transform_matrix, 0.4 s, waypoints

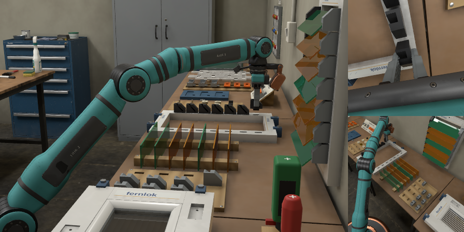R 978 297 78, 0 0 -100, 30 95 0, 21. Base. Camera 393 -1343 483, 14 96 -26, 99 -15 -1
matrix: -0.954 0.298 -0.002 0.978 0.298 0.954 -0.001 0.297 0.002 -0.001 -1.000 0.078; gripper: 0.021
base: 0.000 0.000 0.000

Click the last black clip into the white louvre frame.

matrix: -0.955 0.295 -0.002 0.978 0.295 0.955 0.003 0.295 0.002 0.002 -1.000 0.078; gripper: 0.000
